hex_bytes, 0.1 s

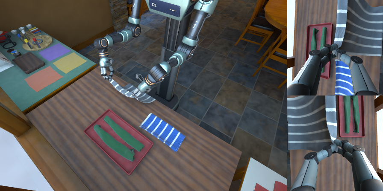R -242 713 717, 15 85 -51, -58 -34 -74, 0, tips 0 -4 142, 12 4 144, -12 7 144. L -50 705 558, -53 85 2, 58 34 74, 0, tips 0 2 145, 12 -2 147, -12 -1 146. Base. Camera 1724, 0 78 62, 100 0 0

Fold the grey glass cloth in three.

7E482183E7EB8017F4FFF8008008008008008008008008007DF7DD83A80D805804FFF800800800800800800800800800800800800
